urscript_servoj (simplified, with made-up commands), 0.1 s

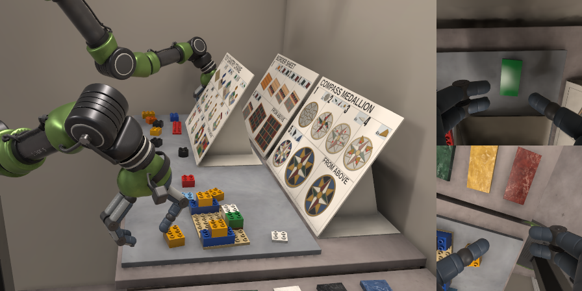R joints 30 0 117 35 -95 127, 450 -363 89, 0 0 -100, -84 -54 0, 47, tips 0 -33 129, 12 31 131, -12 32 131. L joints 47 30 70 28 -70 134, 535 636 53, 0 0 -100, 100 6 0, 46, tips 0 32 130, 12 -31 131, -12 -31 131. Torso joints 646. Base. Camera 568 -1005 495, 0 94 -34, 100 1 3
right: servoj([0.5295, -0.0072, 2.0426, 0.6133, -1.6538, 2.2107])
right: rq_move(159)
right: set_thumb([0.000, -0.033, 0.129])
right: set_index([0.012, 0.031, 0.131])
right: set_middle([-0.012, 0.032, 0.131])
left: servoj([0.8209, 0.5156, 1.2141, 0.4905, -1.2289, 2.3335])
left: rq_move(163)
left: set_thumb([0.000, 0.032, 0.130])
left: set_index([0.012, -0.031, 0.131])
left: set_middle([-0.012, -0.031, 0.131])
set_torso([0.646])
set_base([0.000, 0.000, 0.0000])

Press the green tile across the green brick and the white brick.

right: servoj([0.5289, -0.0069, 2.0420, 0.6123, -1.6533, 2.2114])
left: servoj([0.8186, 0.5202, 1.1133, 0.5076, -1.1438, 2.2863])
left: rq_move(182)
left: set_thumb([0.000, 0.028, 0.130])
left: set_index([0.012, -0.026, 0.131])
left: set_middle([-0.012, -0.026, 0.131])
set_base([0.000, 0.000, 0.0001])
